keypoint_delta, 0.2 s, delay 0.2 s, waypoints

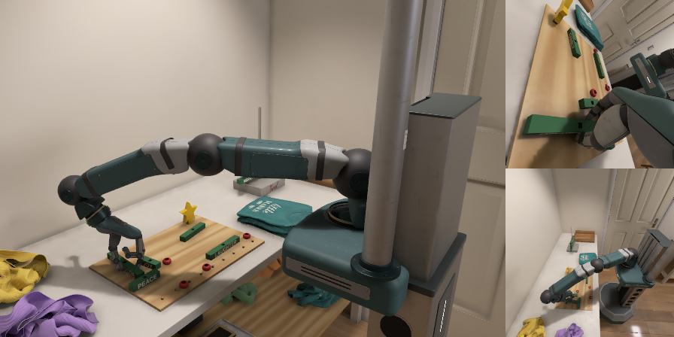R -325 596 944, 3 98 -22, 99 0 16, 15, tips 15 26 125, 15 69 126, 6 44 74. Base. Camera 1371, 0 33 94, 100 0 0

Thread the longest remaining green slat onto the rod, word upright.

R500500500511501502489501498t501509498i501491498m500500497 B500500499
